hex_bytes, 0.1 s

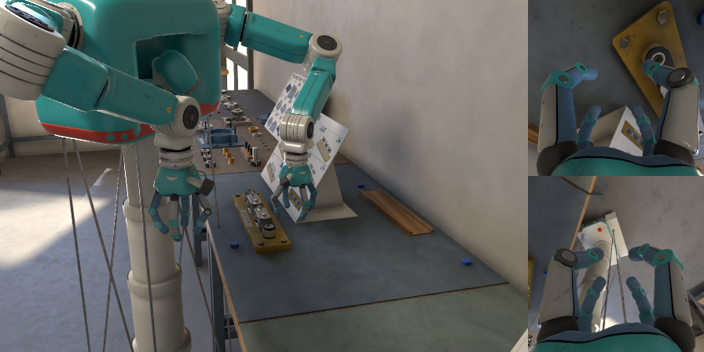R -156 396 817, -1 100 0, -100 -1 4, 44, tips 0 -29 123, 29 0 123, 0 29 123, -29 0 123. L 76 504 1146, -1 100 1, -91 0 -42, 74, tips 0 48 123, 38 0 123, 0 -40 124, -40 0 123. Base. Camera 597, 0 34 94, 100 1 0

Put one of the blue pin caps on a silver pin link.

800800800800800800A5B8008008008008008008008008008008008008776E68027FE8067A48F38007D88007D6800800800831800831800800800800800
